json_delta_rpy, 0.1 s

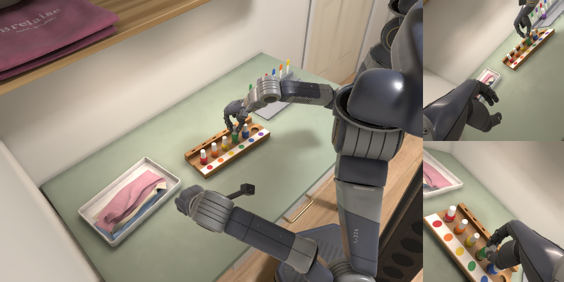R 508 -39 100, 4 2 -100, 100 -6 4, 7, tips 16 34 124, 25 54 126, 7 58 125, -10 43 56, -22 42 51. L 393 348 158, 8 -4 -100, -86 50 -9, 21, tips 15 -28 124, 23 -65 125, 6 -65 125, -10 -40 66, -21 -39 59. Base. Camera 64 702 895, 43 -57 -70, -84 -53 -8

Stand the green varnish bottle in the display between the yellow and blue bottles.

{"right": {"position": {"x": 0.0, "y": -1.0, "z": -1.2}, "grip": 0.00}}
